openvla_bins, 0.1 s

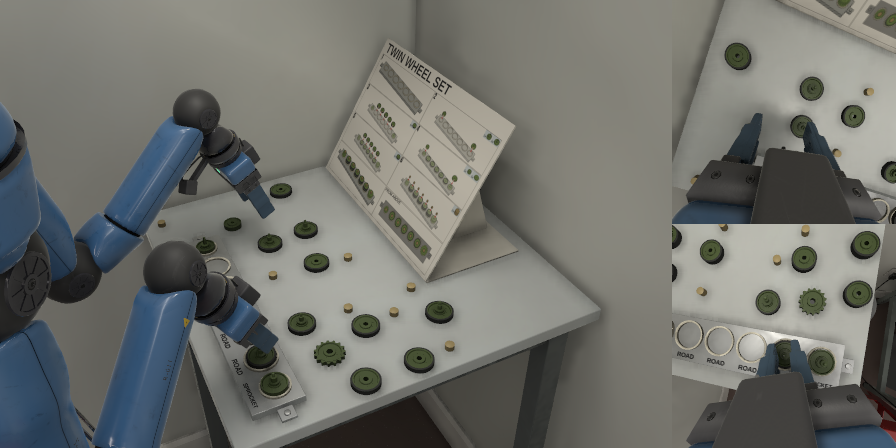R -110 166 1032, 39 49 78, 70 40 -59, 20. L -147 -43 1288, 35 61 71, 57 47 -68, 60. Base. Camera 1596, -4 -81 -59

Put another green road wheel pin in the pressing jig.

139 125 123 126 126 130 55 128 128 128 128 128 128 162 128 128 128
